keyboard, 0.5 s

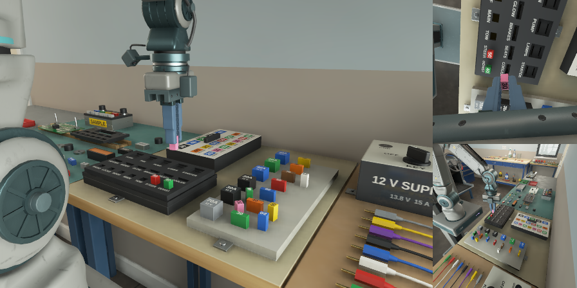R -82 148 546, 0 100 0, 32 0 95, 11. Base. Camera 275, 0 29 96, 100 0 0

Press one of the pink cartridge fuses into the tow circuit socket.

> a53 f50 w3 e13 x11
